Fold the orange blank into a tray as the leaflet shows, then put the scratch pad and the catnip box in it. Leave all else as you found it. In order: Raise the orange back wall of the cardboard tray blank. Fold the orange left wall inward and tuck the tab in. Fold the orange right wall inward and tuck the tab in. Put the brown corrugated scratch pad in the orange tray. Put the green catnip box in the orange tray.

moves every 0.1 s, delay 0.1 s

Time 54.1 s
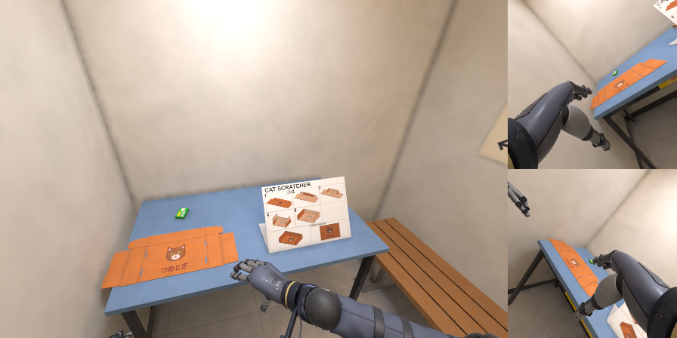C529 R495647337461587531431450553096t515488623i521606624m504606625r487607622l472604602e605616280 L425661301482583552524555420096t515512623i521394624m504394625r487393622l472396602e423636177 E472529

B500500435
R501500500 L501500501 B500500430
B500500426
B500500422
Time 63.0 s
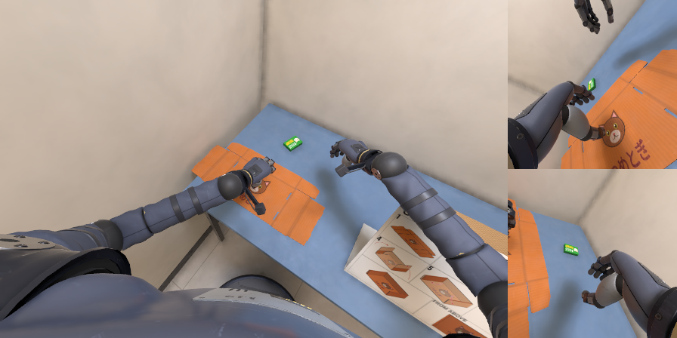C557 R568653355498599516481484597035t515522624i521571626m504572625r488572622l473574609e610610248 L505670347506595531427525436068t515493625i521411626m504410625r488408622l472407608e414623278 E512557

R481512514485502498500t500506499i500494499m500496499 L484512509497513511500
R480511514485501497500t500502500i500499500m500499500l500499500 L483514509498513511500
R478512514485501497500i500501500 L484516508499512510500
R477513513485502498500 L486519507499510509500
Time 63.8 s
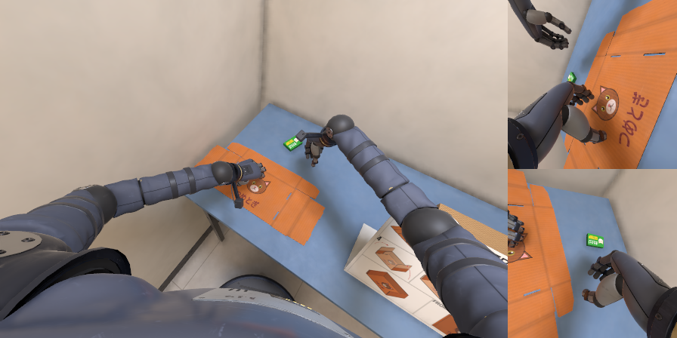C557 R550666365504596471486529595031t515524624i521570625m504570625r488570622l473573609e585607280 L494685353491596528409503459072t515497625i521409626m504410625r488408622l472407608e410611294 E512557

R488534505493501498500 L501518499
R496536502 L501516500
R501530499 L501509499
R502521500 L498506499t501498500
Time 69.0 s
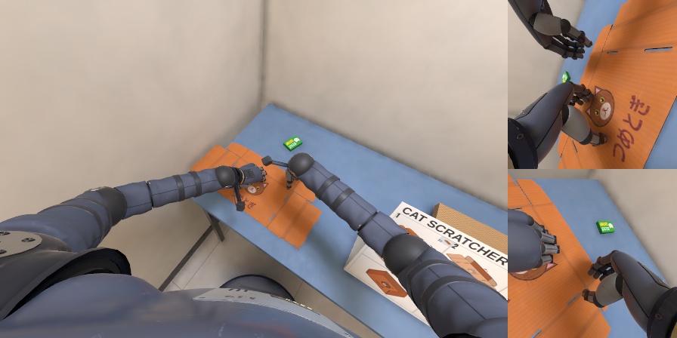C557 R531679349496599484525517595031t515524625i521569625m504570625r488570622l473573609e578618271 L496691354490595529408503460078t514501624i521407625m504410625r488409622l473407608e415613296 E512557

R487506488507514497500 Lt517486500i500508500
R488508489507514496500
R488511489507515496500 Lt517485501
R493504495506512497500 Lt517484501i500508501
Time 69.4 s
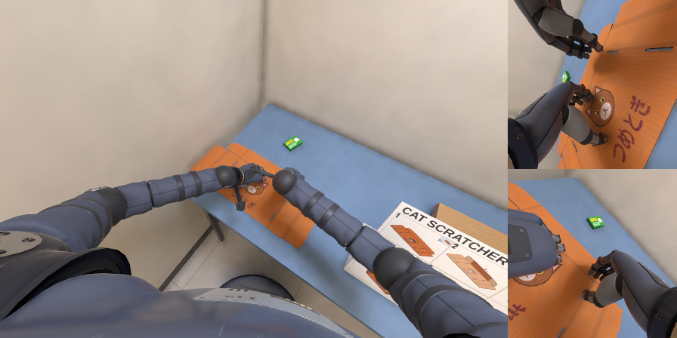C557 R526681344497600494543506590031t515524625i521569625m504570625r488570622l473573609e573623266 L495691354490595528409502460077t515501624i520408625m504410625r488409622l473407608e415614296 E512557

R501491505
R510480514500501499500t500492500i500509501m500508500r500508500l500508500 Lt517483500
R519474520500501499500t500491500m500509500r500509500l500509500 Lt517483500i501508501
R521479519502503496500 Lt517482500
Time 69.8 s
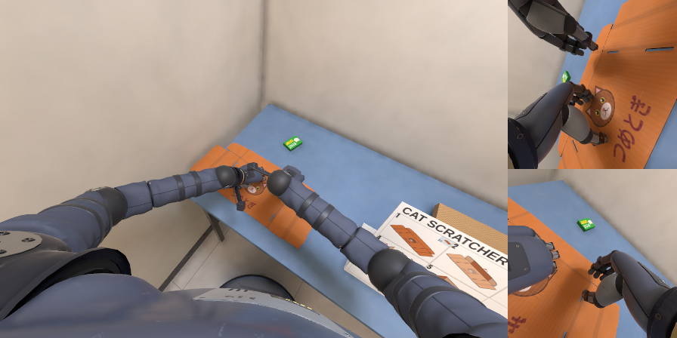C557 R527677344500600501553500585034t515523625i521571625m504571625r488572622l473574609e570624265 L496691354490595528409502460077t515501624i520409625m504410625r488409622l473407608e415614296 E512557

R517490515505506492500
R513498510507509489500 L497515498t517481500
R512500508508510488500 L497512498
R520504503507509490500e500499501 L497510498t516480500e499501497
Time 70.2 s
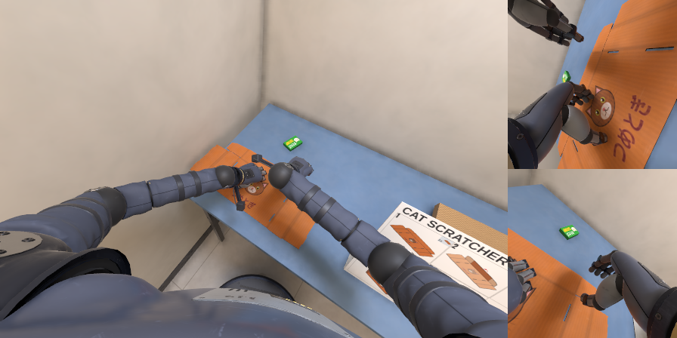C557 R535671350513599508560486578048t515515624i521578626m504579625r488579622l473581609e571622268 L495691354490595528409502460076t516500624i521409625m504410625r488409622l473407608e415613295 E512557

R533509496504505494500 Li500508501
R540513492501502497500
R537516492500501499500 Lt513482500i500504500
R525513495
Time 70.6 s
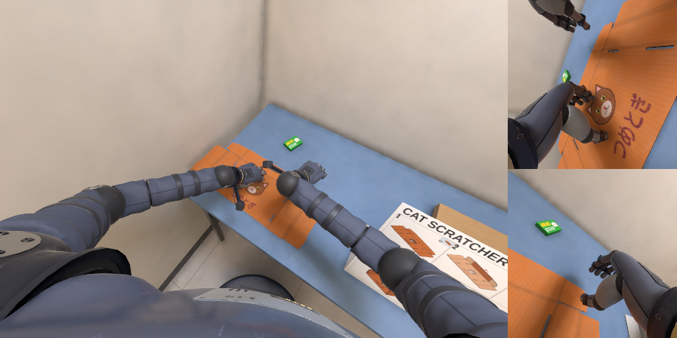C557 R547674349521597513564477573048t515515625i521578626m504579625r488579622l473581609e576622265 L495690354490595528409502459071t517497625i521412626m504410625r488409622l473407608e414613296 E512557

R511507498 Lt512483500i501503500
Li501502500
Lt511483499i501501500
Li501500499
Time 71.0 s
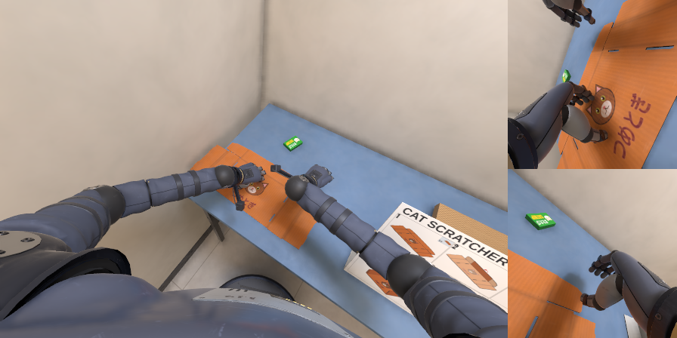C557 R554677347522597513564476573048t515515625i521578626m504579625r488579622l473581609e580623262 L495690354489595528409502459070t517497625i521413626m504410625r488409622l473407608e414613296 E512557

R501502503499498501500t500506500i500494500m500495500r500495500l500495500 Lt510484499
R501501505497495503500 Li501500500
R501501508495493506500t500506500i500493500m500495500r500495500l500495500 Lt510485500i501499500
R501501508495493506500t500505500m500495500r500495500l500495500
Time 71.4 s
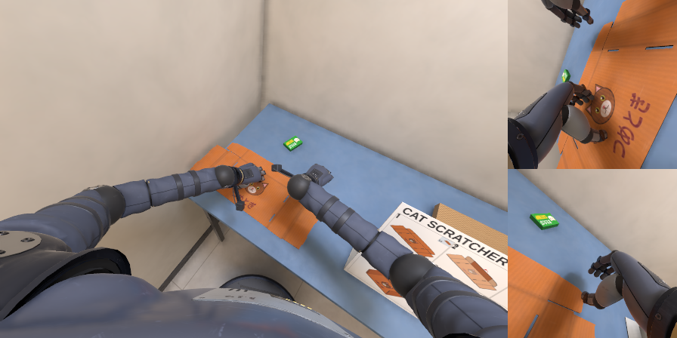C557 R554677348519597511562479576040t515519625i521574626m504575625r488576622l473578609e581622262 L494691354489595528409501459070t517496624i521412625m504410625r488409622l473407608e414613296 E512557

Rt500509498i500493498m500497499 Lt509486500i501498500
Rt500501500i500499500m500498500l500498500
Rt500499500i500501500m500499500l500499500 Li501497501
Rt500497501 L500501502500500500500t508486500
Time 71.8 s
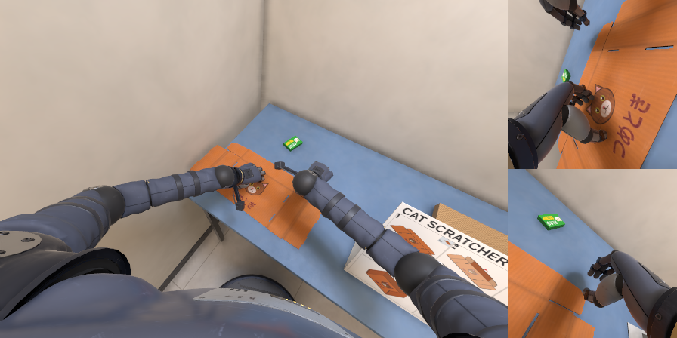C557 R553677349514599508558485580029t515526624i521568625m504571625r488571622l472573609e583621263 L494691354489595528409502459070t517496624i521412625m504410625r488409622l473407608e414613296 E512557

R501501502i500501500 Li501497500
Lt504493500i500498500
Lt500497501i499500500
Lt499499501
